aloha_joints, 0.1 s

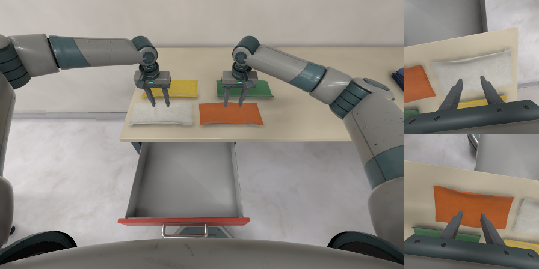R joints 72 28 -76 89 69 -92 58, 681 -140 883, 10 0 -99, 0 100 0, 54. L joints 91 33 -106 90 86 -72 58, 682 189 882, 10 1 -100, 1 100 1, 53. Torso joints 715. Base. Head 0 55. Camera 129 0 1429, 57 0 -82, 0 -100 0
[1.593, 0.569, -1.847, 1.573, 1.496, -1.257, 1.014, 0.42, 1.264, 0.487, -1.319, 1.561, 1.206, -1.611, 1.021, 0.42, 0.715, 0.000, 0.000, 0.000, 0.001, 0.959]

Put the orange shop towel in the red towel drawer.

[1.593, 0.568, -1.847, 1.573, 1.494, -1.256, 1.015, 0.42, 1.260, 0.480, -1.321, 1.543, 1.209, -1.608, 1.010, 0.42, 0.715, 0.000, 0.000, 0.000, 0.000, 0.959]
